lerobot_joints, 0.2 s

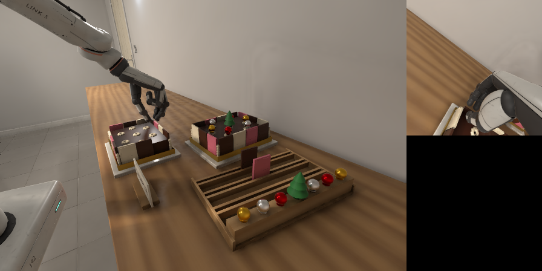R joints -46 1 121 -49 37 55, 477 348 892, 0 1 -100, 98 19 0, 11, tips 21 49 177, 34 82 178, 9 82 178, -15 60 80, -31 59 73. Torso joints 395. Camera 438 -406 1121, 27 87 -41, 94 -33 -6
{"j1.pos": -45.9, "j2.pos": 1.4, "j3.pos": 120.7, "j4.pos": -49.1, "j5.pos": 37.4, "j6.pos": 54.8, "grip.pos": 8, "thumb_x.pos": 21.4, "thumb_y.pos": 49.5, "thumb_z.pos": 176.7, "index_x.pos": 33.9, "index_y.pos": 82.0, "index_z.pos": 178.3, "middle_x.pos": 9.2, "middle_y.pos": 81.9, "middle_z.pos": 178.0, "ring_x.pos": -14.7, "ring_y.pos": 60.3, "ring_z.pos": 80.4, "little_x.pos": -31.3, "little_y.pos": 59.0, "little_z.pos": 73.1, "t1.pos": 395.3}

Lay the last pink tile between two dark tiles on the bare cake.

{"j1.pos": -45.6, "j2.pos": -0.4, "j3.pos": 118.4, "j4.pos": -49.1, "j5.pos": 43.9, "j6.pos": 53.4, "grip.pos": 14, "thumb_x.pos": 21.5, "thumb_y.pos": 46.1, "thumb_z.pos": 176.7, "index_x.pos": 33.9, "index_y.pos": 86.4, "index_z.pos": 178.4, "middle_x.pos": 9.2, "middle_y.pos": 86.4, "middle_z.pos": 178.1, "ring_x.pos": -14.7, "ring_y.pos": 58.3, "ring_z.pos": 90.4, "little_x.pos": -30.3, "little_y.pos": 56.0, "little_z.pos": 81.1, "t1.pos": 395.4}
